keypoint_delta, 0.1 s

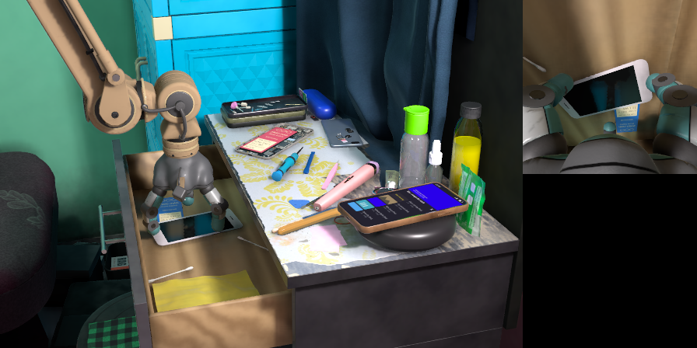R -146 566 1059, -1 100 3, -89 -2 45, 104, tips 0 -63 120, 54 31 120, -54 31 120. Camera 1224, -1 42 91, 100 3 0

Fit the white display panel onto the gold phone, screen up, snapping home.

R498500507497499480505501511t500500500i500499500m500500500
